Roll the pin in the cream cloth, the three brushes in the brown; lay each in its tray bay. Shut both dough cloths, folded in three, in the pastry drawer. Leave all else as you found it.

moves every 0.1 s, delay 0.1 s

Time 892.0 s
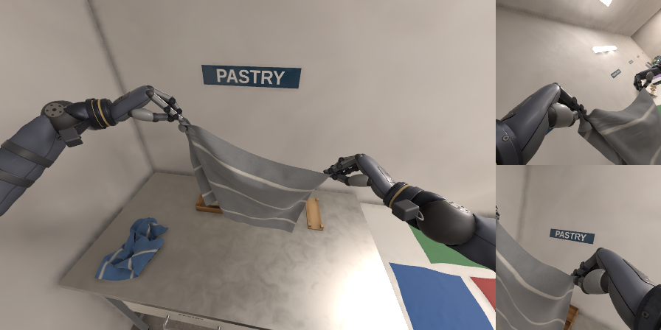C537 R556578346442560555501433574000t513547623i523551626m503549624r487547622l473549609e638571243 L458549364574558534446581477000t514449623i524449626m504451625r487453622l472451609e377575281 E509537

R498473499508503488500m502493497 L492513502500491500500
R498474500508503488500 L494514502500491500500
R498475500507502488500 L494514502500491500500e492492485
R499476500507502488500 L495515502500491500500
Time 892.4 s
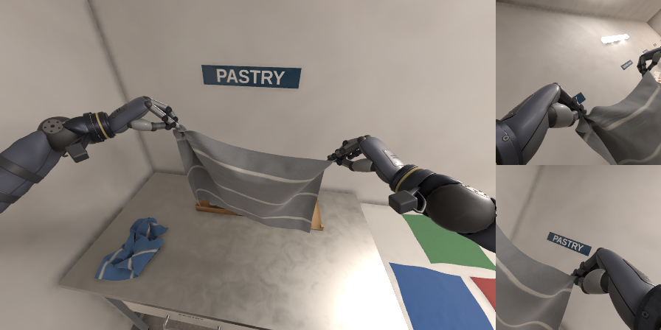C537 R556567347456563565491425566000t513548623i523551626m504549625r487547622l473549609e638565246 L454555365569558543450581469000t514449623i524449626m504451625r487453622l472451609e373574274 E509537

R499477499508503488500 L496515501500491500500
R499482499506503490500 L498512500500493500500
R499487500504502493500 L499508500501495499500e499504494
R500493500 L499505501
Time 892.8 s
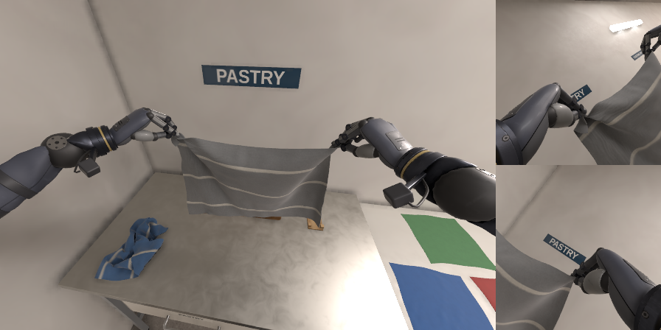C537 R556557347470562573480422559000t513548623i523551626m504549625r487547622l473549609e638561248 L452562366563558552455581463000t514449622i524449626m504451625r487453622l472451609e370571268 E509537

R500498500501500499500
hold
hold
hold
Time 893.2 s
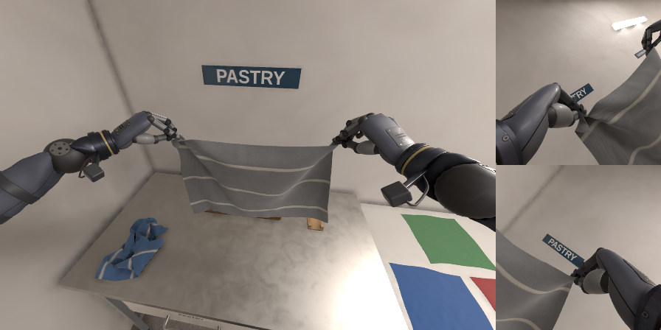C537 R556556347473561574478421557000t513548623i523551626m504549625r487547622l473549609e638560249 L452563366562557553456582463000t514449622i524449626m504451625r487453622l472451609e371573267 E509537

L500499499
hold
hold
hold
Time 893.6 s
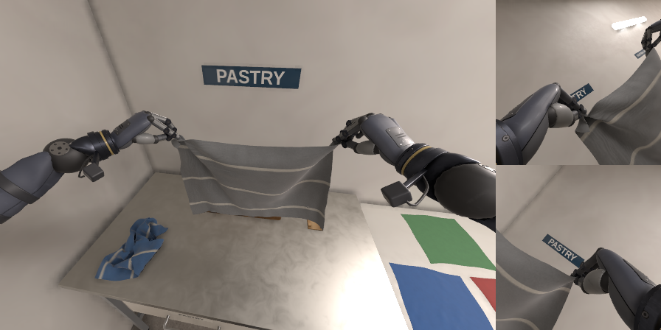C537 R556556347472561574478421557000t513548623i523551626m504549625r487547622l473549609e638560249 L452563366562557553456582463000t514449622i524449626m504451625r487453622l472451609e370573268 E509537

hold
hold
hold
hold
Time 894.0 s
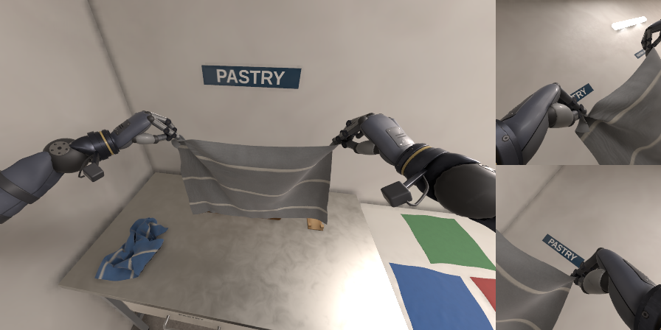C537 R556556347472561574478421557000t513548623i523551626m504549625r487547622l473549609e638560249 L452563366562557553456582463000t514449622i524449626m504451625r487453622l472451609e370573267 E509537

hold
hold
hold
hold
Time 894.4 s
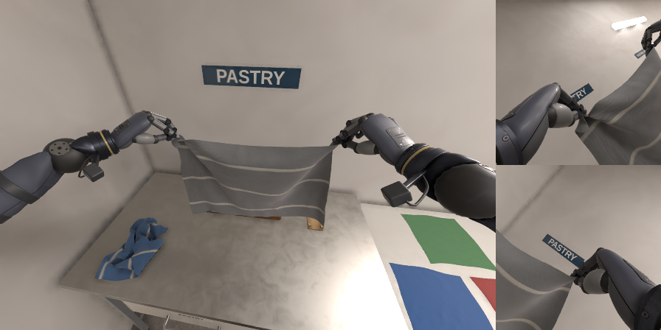C537 R556556347472561574478421557000t513548623i523551626m504549625r487547622l473549609e638560249 L452563366562557553456582463000t514449622i524449626m504451625r487453622l472451609e370573267 E509537

hold
hold
hold
hold
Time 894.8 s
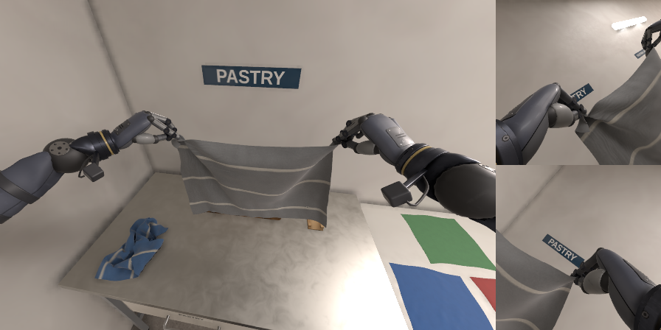C537 R556556347472561574478421557000t513548623i523551626m504549625r487547622l473549609e638560249 L452563366562557553456582463000t514449622i524449626m504451625r487453622l472451609e370573267 E509537

hold
hold
hold
hold
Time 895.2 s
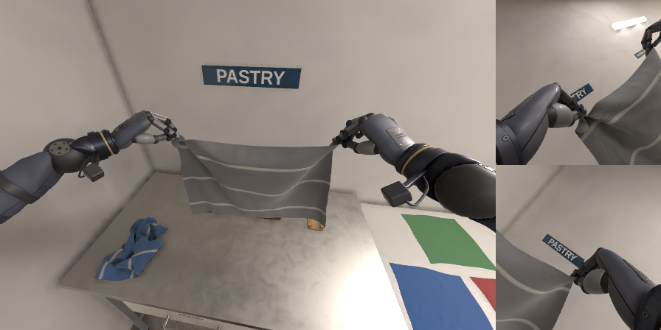C537 R556556347472561574478421557000t513548623i523551626m504549625r487547622l473549609e638560249 L452563366562557553456582463000t514449622i524449626m504451625r487453622l472451609e370573267 E509537

hold
hold
hold
hold
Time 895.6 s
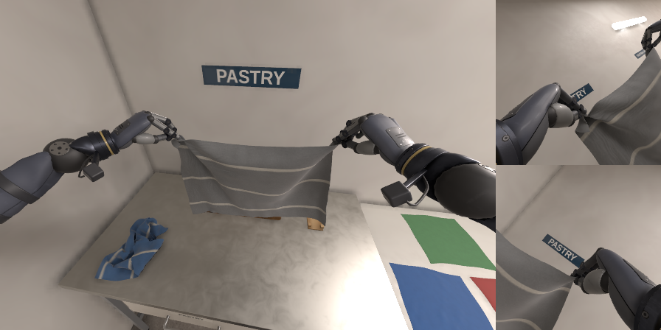C537 R556556347472561574478421557000t513548623i523551626m504549625r487547622l473549609e638560249 L452563366562557553456582463000t514449622i524449626m504451625r487453622l472451609e370573267 E509537

hold
R498495502500502500500 L502508504498499499500
R495489504500504500500 L504516509496499497500
R491484507500506500500 L507525514495499494500
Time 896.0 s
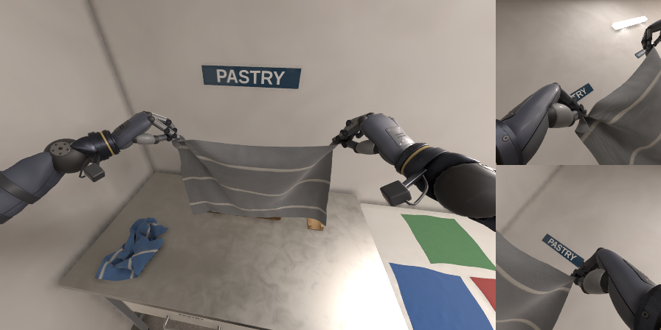C537 R556555347473561574479421558000t513548623i523551626m504549625r487547622l473549609e637560250 L452564367562558553457582462000t514449622i524449626m504451625r487453622l472451609e371573268 E509537

R488482509500508500500e489490528 L510532518494499492500
R487481509500509500500 L513535519493498492500
R488481508500509500500 L514533517493498492500
R489482506500509500500 L515531514493498492500
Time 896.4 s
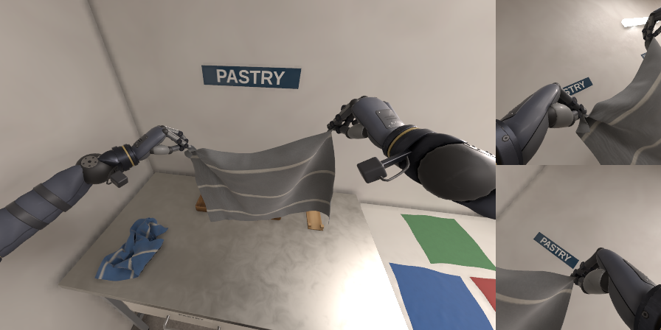C537 R551547351482561577485421560000t513548623i523551626m504549625r487547622l473549609e633557261 L457577374567555549466582454000t514449622i524449626m504451625r487453622l472451609e376585273 E509537

R489484504500509500500 L517530511493498493500
R489486504500508500500 L518529510493499493500
R489488505500507500500 L518528509494499493500e517521508
R489490505501506500500 L520528508494498494500t504478488
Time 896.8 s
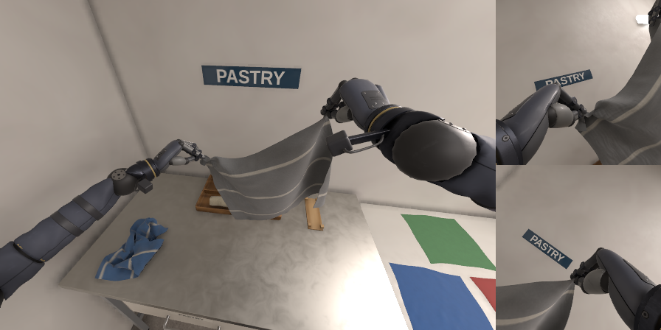C537 R547540353492562578493421561000t513548623i523551626m504549625r487547622l473549609e626553273 L465591380573552544477580444000t514449622i523451625m504451625r487453622l472451609e384596278 E509537

R490490504501506500500 L522526508494498494500
R491490503500506500500 L524525507495499494500
R491490503500506500500e483488516 L527526505495499494500t501508502i498498500m500498500r500496500l500497500
R491491503500505500500e484489514 L529525504495499494500l500496500
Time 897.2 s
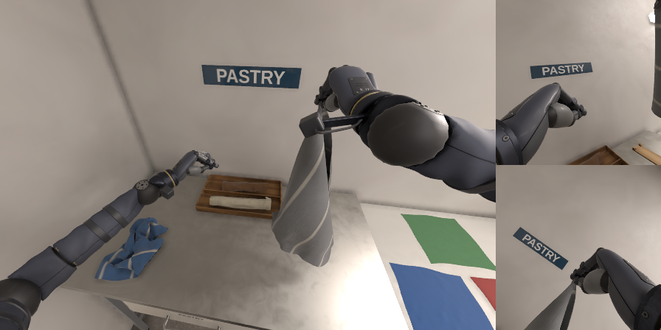C537 R543536355499561579499421561000t513548623i523551626m504549625r487547622l473549609e619549281 L474602383577549541486576437000t514449622i523452625m504451625r487453622l472451609e393605281 E509537

R490491503500505500500e483490514 L530524504494499494500
R490492503500506500500e485490513 L531523503494499494500t504483492i498512495m501506498
R491494503500506500500 L533523502495498494500t503486492i499511495m500505498
R491495502500506500500 L535523500495498494500t501496497i500505499m500502500
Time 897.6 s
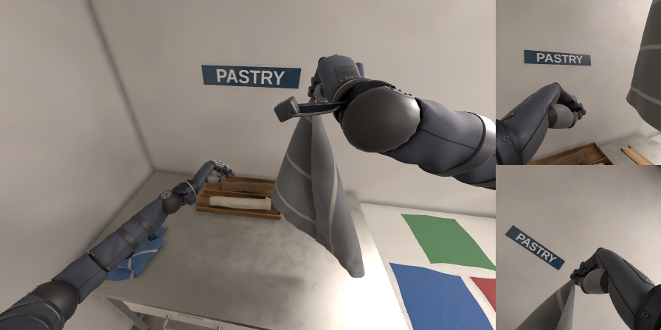C537 R538532357506561579504421561000t513548623i523551626m504549625r487547622l473549609e612544287 L488613385581545538494572430000t514449622i522450625m504450625r487450622l472447609e405614283 E509537

R492496501500505501500 L535520499495499494500t499506501i500499501m499499501
R494497501500504501500 L529515498496499495500t499506501i499498501
R496498501500503500500 L522510498497499497500t499506501i500498501
R497499500 L511505499t500498499i499504498m500502500r500504500l500504500
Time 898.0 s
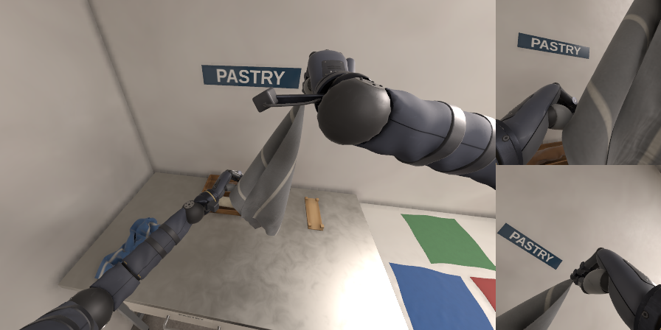C537 R535531358511562578509421561000t513548623i523551626m504549625r487547622l473549609e605542292 L503622384584540537501567425000t514451621i523451625m503451625r487449622l472447609e419622283 E509537

L503501499499500499500t502487495i498511496m501505499
Lt504477489i497515493m501507497
Lt504477489
Lt504478489
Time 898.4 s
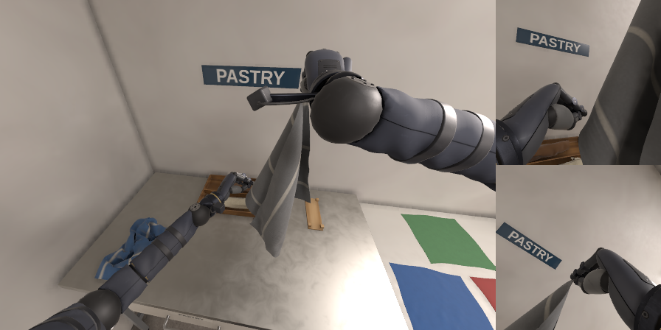C537 R535530358512562578510421561000t513548623i523551626m504549625r487547622l473549609e604541293 L506623384585539536503565424000t514450621i523454624m503452625r487453622l472451609e422624283 E509537

Lt503501500i502502499m502500499r500498500l500499500
Lt503506501i504497501m501497500r500493500l499495501
Lt501520502i504485504m500487502r499483501l498485501
Lt500532503i503477504m500478502r499478502l499478501
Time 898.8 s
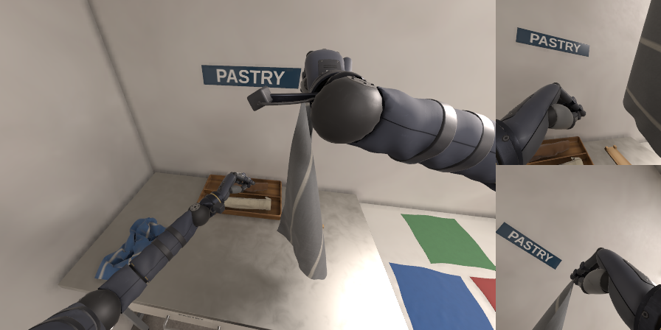C537 R535530358512562578510421561000t513548623i523551626m504549625r487547622l473549609e604541293 L506623384585539536502565424000t513449621i521452625m502449625r487451622l472450609e422624283 E509537

Lt500530502i504475503m499478502r500478500l501479499
Lt500518500i501485499m501489499r501488499
L500500500t500507500i499490498m501495499r501494498l502493499
Lt501503501i498493498
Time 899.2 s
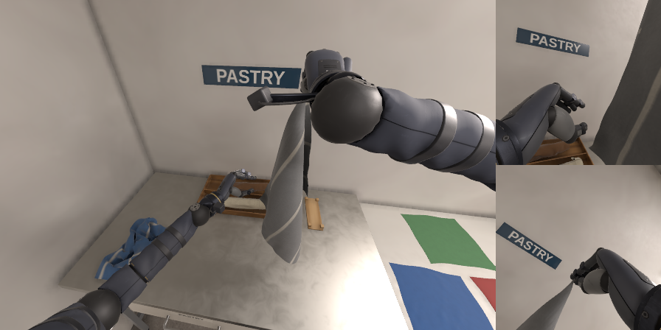C537 R535530358512562578510421561000t513548623i523551626m504549625r487547622l473549609e604541293 L506623384585539536502565424035t513479623i525430629m502427627r487426622l472426610e422623283 E509537

Li498497499
Li499500499
Lt501499500m501500499
Li499501499
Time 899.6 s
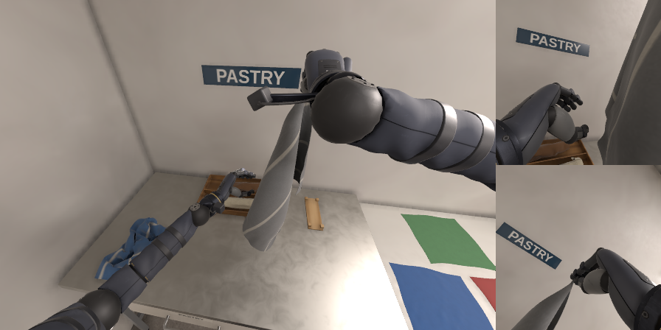C537 R535530358512562578510421561000t513548623i523551626m504549625r487547622l473549609e604541293 L506623384585539536502565424042t513482624i522425627m503425626r487425621l473423609e422623283 E509537

hold
Lt501499501i499500499
hold
hold
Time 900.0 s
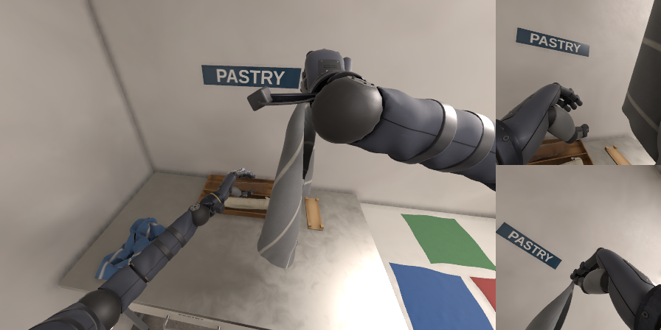C537 R535530358512562578510421561000t513548623i523551626m504549625r487547622l473549609e604541293 L506623384585539536502565424040t514481624i521426626m504426625r487425621l473423609e422623283 E509537

L498500500
L491499501498500498500
L483497501496499496500
L473495500494498493500
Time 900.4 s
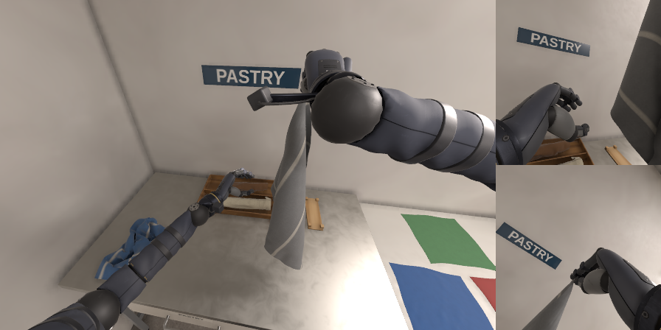C537 R535530358512562578510421561000t513548623i523551626m504549625r487547622l473549609e604541293 L504623384585539536503564423040t515480624i521425625m504426625r488425621l473423609e421623282 E509537

L467495498492498490500
L468495495491499489500
L472494493491499489500
L479495490490498490500
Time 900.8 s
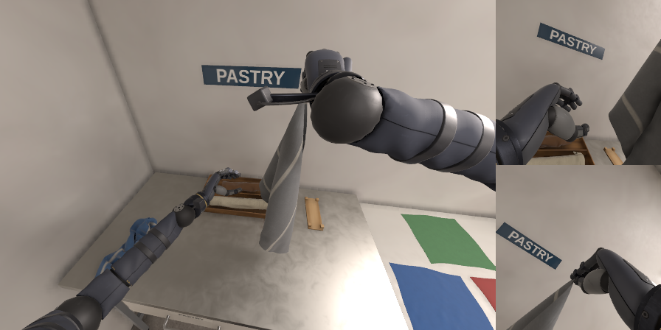C537 R535530358512562578510421561000t513548623i523551626m504549625r487547622l473549609e604541293 L491621384589531534513554417040t515480624i521425625m504426625r488425621l473423609e413622278 E509537

L485495487490498490500
L491496483491498489500
L495495481491498489500
L498495477491498490500
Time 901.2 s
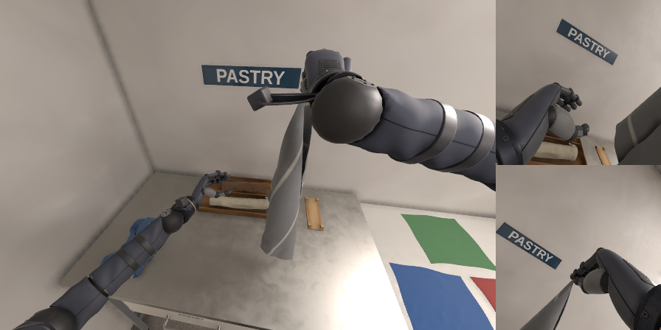C537 R535530358512562578510421561000t513548623i523551626m504549625r487547622l473549609e604541293 L484618378592521533523538410040t515480624i521425625m504426625r488425621l473423609e405620272 E509537

L499495472491498490500
L499496468491498489500e485497477
L501496464491499489500e485497476
L504495460491499489500e489500473
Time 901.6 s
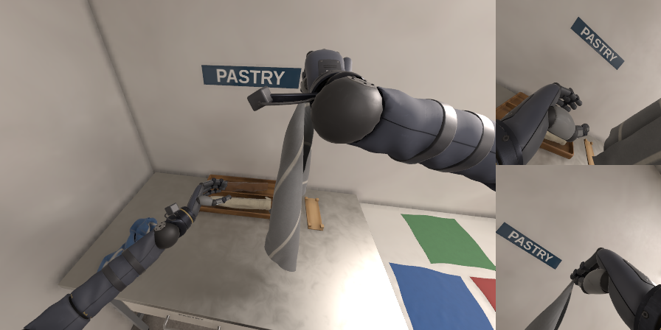C537 R535530358512562578510421561000t513548623i523551626m504549625r487547622l473549609e604541293 L483616366593511534531521407040t515480624i521425625m504426625r488425621l473423609e398619264 E509537

L506496459491498490500e493502471
L507496465493499492500e497502475
L507497474495500494500
L505499487497500497500
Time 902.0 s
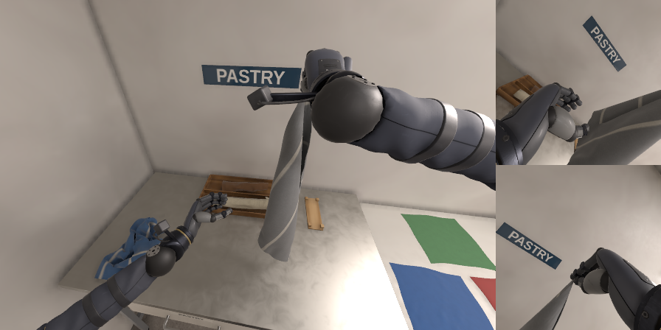C537 R535530358512562578510421561000t513548623i523551626m504549625r487547622l473549609e604541293 L485613349594502535535504406040t515480624i521425625m504426625r488425621l473423609e395619252 E509537

L502500496499500499500
hold
R500500500
hold
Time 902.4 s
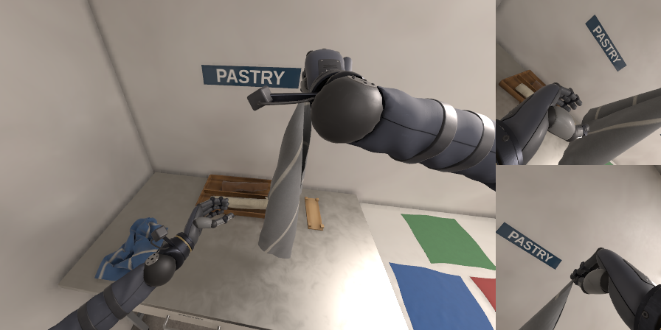C537 R535530358512562578510421561000t513548623i523551626m504549625r487547622l473549609e604541293 L486613346593500535535500407040t515480624i521425625m504426625r488425621l473423609e395619249 E509537

L500500500
hold
hold
hold
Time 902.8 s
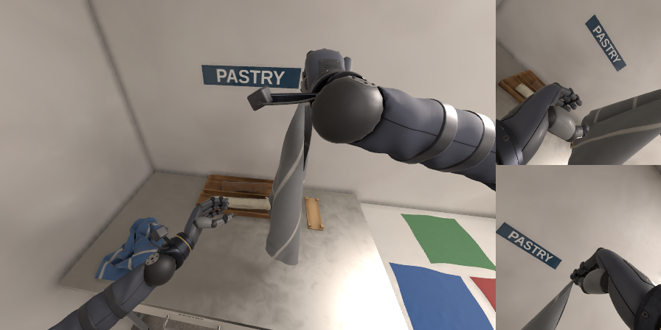C537 R535530358512562578510421561000t513548623i523551626m504549625r487547622l473549609e604541293 L486613346594500535535500406040t515480624i521425625m504426625r488425621l473423609e395620250 E509537

hold
hold
hold
hold
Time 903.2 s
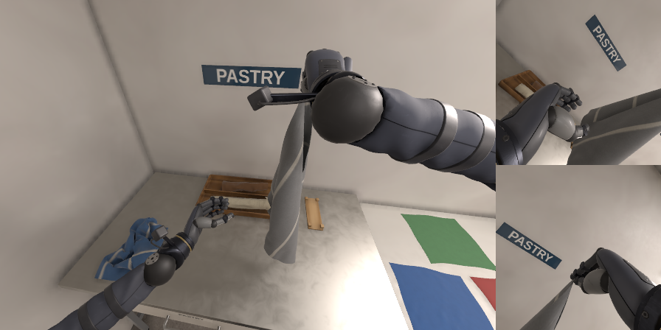C537 R535530358512562578510421561000t513548623i523551626m504549625r487547622l473549609e604541293 L486613346594500535535500406040t515480624i521425625m504426625r488425621l473423609e395620250 E509537

hold
hold
hold
hold
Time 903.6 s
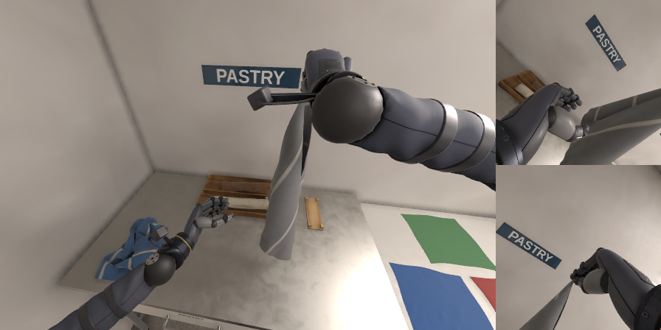C537 R535530358512562578510421561000t513548623i523551626m504549625r487547622l473549609e604541293 L486613346594500535535500406040t515480624i521425625m504426625r488425621l473423609e395620250 E509537

hold
hold
hold
hold
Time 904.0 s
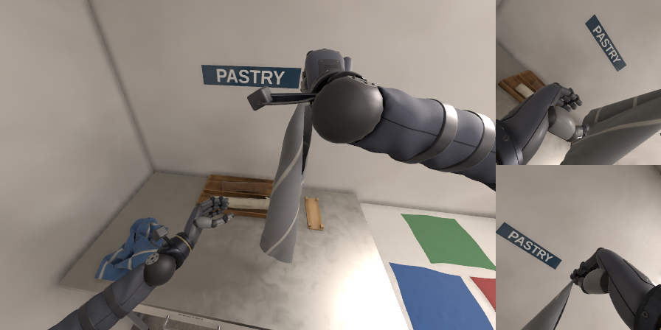C537 R535530358512562578510421561000t513548623i523551626m504549625r487547622l473549609e604541293 L486613346594500535535500406040t515480624i521425625m504426625r488425621l473423609e395620250 E509537

hold
hold
hold
hold
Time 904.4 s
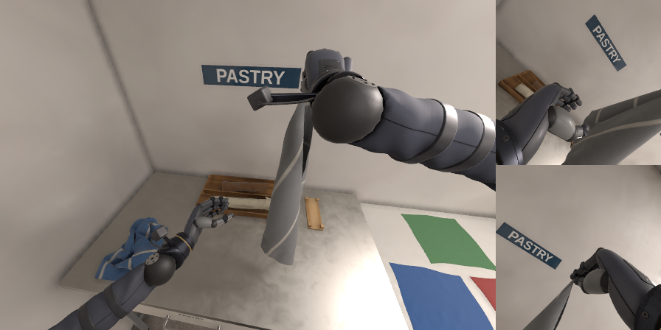C537 R535530358512562578510421561000t513548623i523551626m504549625r487547622l473549609e604541293 L486613346594500535535500406040t515480624i521425625m504426625r488425621l473423609e395620250 E509537

hold
hold
hold
hold
